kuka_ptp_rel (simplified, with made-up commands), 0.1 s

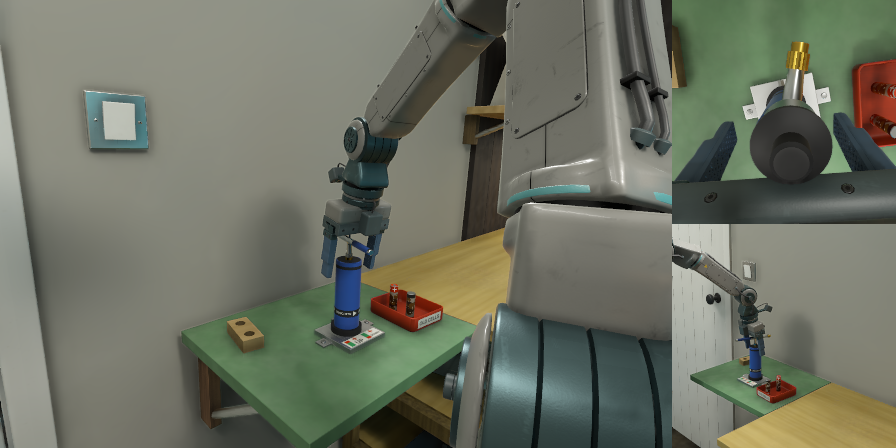R joints -124 -23 -137 112 -17 41 170, 517 -160 956, 19 2 -98, 8 -100 -1, 85. Torso joints 474. Base. Camera -28 217 1174, 83 -52 -21, -53 -85 3

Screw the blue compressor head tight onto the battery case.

GRIP(104.5)
